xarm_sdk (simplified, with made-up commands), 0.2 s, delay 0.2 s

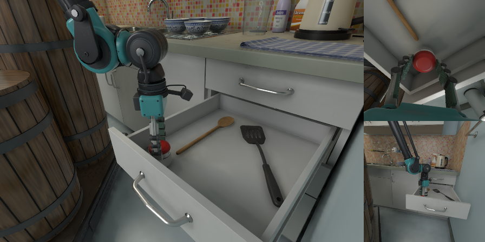R 305 589 59, 0 1 -100, 100 -3 0, 61. Camera 722 667 377, -87 -3 -50, -2 100 -3
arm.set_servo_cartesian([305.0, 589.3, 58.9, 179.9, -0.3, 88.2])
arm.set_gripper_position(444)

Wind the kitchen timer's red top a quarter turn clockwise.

arm.set_servo_cartesian([304.7, 588.9, 58.2, 180.0, -0.1, 88.1])
arm.set_gripper_position(548)
